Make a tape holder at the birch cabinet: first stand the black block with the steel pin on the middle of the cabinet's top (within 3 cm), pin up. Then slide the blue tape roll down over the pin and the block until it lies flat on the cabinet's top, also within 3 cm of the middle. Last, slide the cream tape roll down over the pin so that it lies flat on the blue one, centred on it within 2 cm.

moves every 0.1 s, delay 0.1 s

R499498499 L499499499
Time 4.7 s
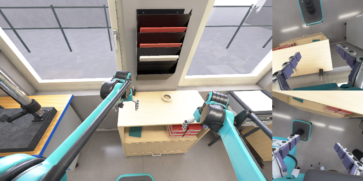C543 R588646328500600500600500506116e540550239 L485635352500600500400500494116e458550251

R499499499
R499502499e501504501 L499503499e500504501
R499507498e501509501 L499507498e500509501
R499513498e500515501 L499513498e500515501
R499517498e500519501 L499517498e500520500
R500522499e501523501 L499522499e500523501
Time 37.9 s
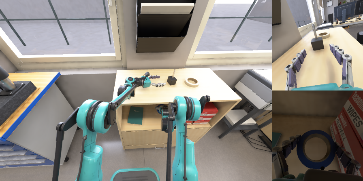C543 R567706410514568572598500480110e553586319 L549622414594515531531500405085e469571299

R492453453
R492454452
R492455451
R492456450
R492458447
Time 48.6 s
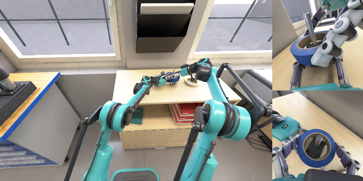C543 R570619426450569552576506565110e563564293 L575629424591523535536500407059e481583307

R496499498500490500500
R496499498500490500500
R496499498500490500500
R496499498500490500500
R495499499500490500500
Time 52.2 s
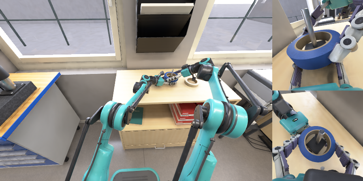C543 R570620424442568546562500579107e565567296 L575630425592524531532500405059e481585310

hold
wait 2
R497500501500499500510 L501499499501501499510
R499498500500500500500 L500498499500500500500
hold
R499497499500501499500 L499497499
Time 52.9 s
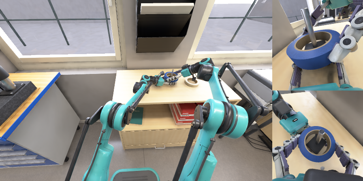C543 R570620423442568546562500578110e565566295 L575631424592524531532499405068e481585309

R499496499500505499500 L496496497501500499500
R498496500500511500500 L494494496
R498498502499515500500 L493494496501499499500
R497498503499517500500 L493494497
R497498503499518500500
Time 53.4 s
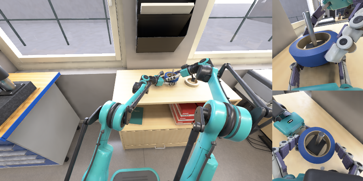C543 R570619424448568552571501570116e563564292 L573629424592523532533500406069e480584308

R497498503499518500500
R498498503499518500500 L498498499
R498498503498518500500
R498497503498518500500
R498498503499517500500
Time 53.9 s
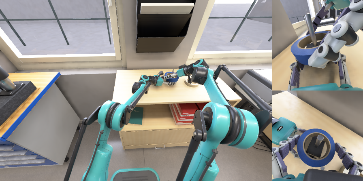C543 R569619426463569562587502550116e558560286 L572629424592523532533500406069e480583307

R498498502499516499500
R497498502499514499500
R498498501499510499500
hold
hold
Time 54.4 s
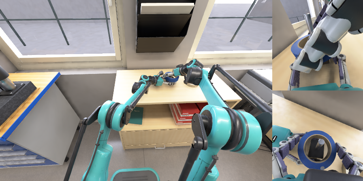C543 R569619427476571567595503531116e555557283 L573629424592523532533500406069e480583307

hold
hold
R499498499500500500460 L499498498500499500460
R499498499500500500460 L499498498500499500460
R499498499500500500460 L499498498500500500460
R498498499500500500460 L499498499501500499460
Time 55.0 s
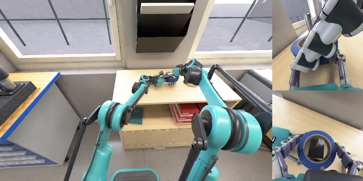C543 R569619427477571567595503530108e555557282 L572629423592523533534500406063e480582307

R498498499501500500490 L500498499500501499490
R498499499500500500490 L500498499500501500490
R498499499500499500490 L500498499500500500490
R498499499500499500500
hold
L500499499
L500500499
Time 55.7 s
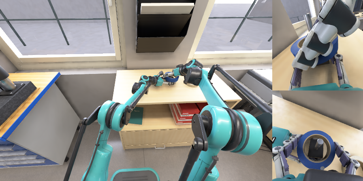C543 R569619427477571567595502530108e555557282 L572629424592523533534500406059e480582307

hold
hold
R497499498500495501500 L499500500
R497499498500490501500
R497499497500485501500 L498501501500501500500
R497499496500482501500 L498501502
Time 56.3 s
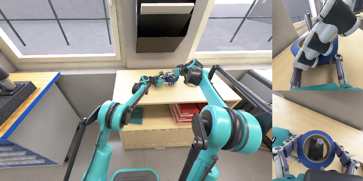C543 R569619427475570567595503533108e555557283 L572629424591522535536500407059e480582307

R496499495499480501500
R497499494499478501500 L497501503
R497499495499480501500
R497499496499484500500
R497499497499487500500
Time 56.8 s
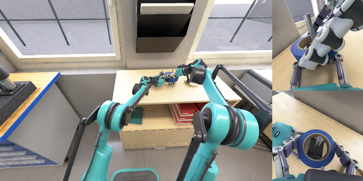C543 R568619426464569562588504547107e557559286 L572629424589523538539500408060e480581306

hold
R496499497499488500500
hold
R496499497499487499500
hold
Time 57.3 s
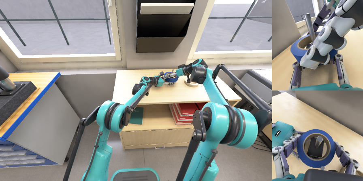C543 R568619426462569561587504550107e558560287 L572629424589523540541501409060e480580305

R497499497499487499500
R497499497499487500500
R497499497499487500500
R497499496499486500500
R497499496499486500500
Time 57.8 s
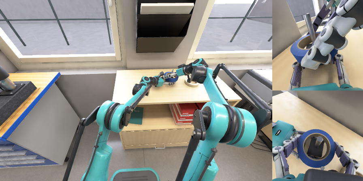C543 R568619426461570560585503552107e558560287 L572629424588523541542501409060e480580305

R497499496499486500500
R497499496499486500500
R497499496499486500500
hold
hold
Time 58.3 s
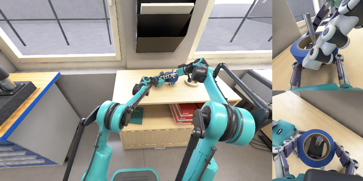C543 R568619426458570558583503556107e559561288 L572629424588523541542501409061e480580305

hold
R497499495500488500500 L499502502
R496499493500487500500 L499503504
R495499492 L500504505
R494499491499486500500 L500505506
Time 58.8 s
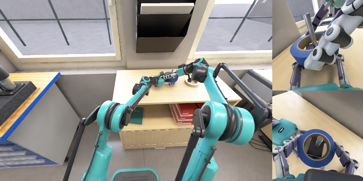C543 R567619426457570557581503558107e559561289 L572629425589523539540501408063e480580305

R494499490498486500500
R495500490498486500500 L500504506500507499490
R496501490500487500500 L500504506501507499490
R496502490501488500500 L500504506501506499490
R497503490503489500500
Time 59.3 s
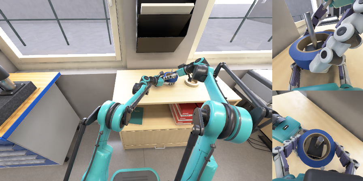C543 R566619425453569554576501565107e560562291 L572629425590524537539500408066e480582307

R497504489503489500500
R497505489504489499500
R497506489504489499500
hold
R497505491500493500500
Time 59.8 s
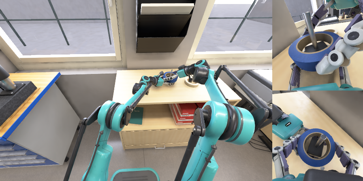C543 R566619425451566557572494569108e561562290 L572630425590523537538500408067e480582307

R498505493498496501500 L499504504
R500504495496498502500 L499504503
R501504497494501502500 L498504502
R502503499493503502500 L498503501
R502503499494503502500
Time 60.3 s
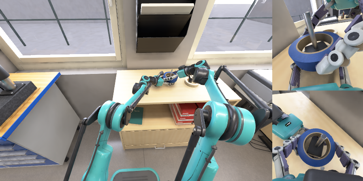C543 R566619425451566557573495568108e561561290 L573630425590524536537500407067e480582307

L498503501501504499500
hold
hold
R500500498500500500510 L498500499500501499514
R499497497 L499497498500500500500
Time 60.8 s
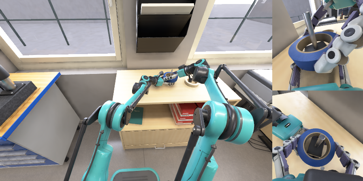C543 R567619425452568556575499566108e561562290 L573630425591523535536500407066e480583308

R498497497 L500495497
R498495497500500500500
R498484497499505499500
R499474498497510499500
R501471496497515499500
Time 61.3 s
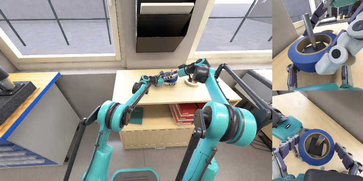C543 R566617424454568556577499564116e559561288 L572629424591524535536500407082e480582306

R504474493497517499500
R505483491499516499500
R505490491500513500500
R503495493
R501497495500504500500
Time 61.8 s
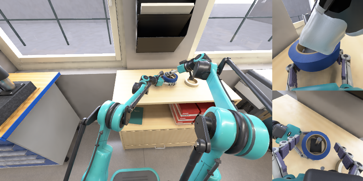C543 R568609421468571563589500546116e555556279 L572629424591523535536500407082e480582307

R500498498
hold
hold
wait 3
R499498499500500500462 L499498499500500500530
L499499499
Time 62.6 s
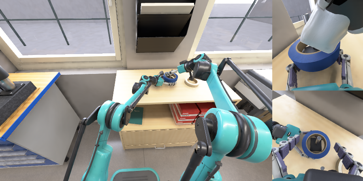C543 R569609421468571563589500545116e555556279 L572629424591523535536500407082e480582306

L497499499
L490499496
L480498493
R499498498 L469498488
L461498486
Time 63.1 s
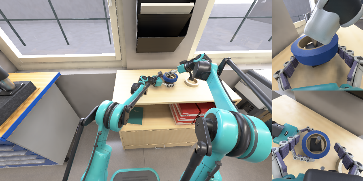C543 R568609421468571563589500545108e555556279 L567629422591523535536500407112e477579305

L454498484
L450497483
L453491483501501498500
L460484485502502495500
L469481488502502494500
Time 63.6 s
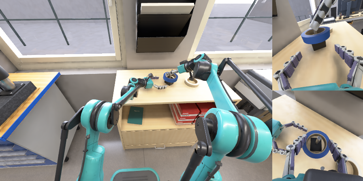C543 R569609421468571563589500545078e555556279 L550628416591522535536500407112e471573300

L477481492502502494500
L486486494
hold
L497496498501501499500
hold
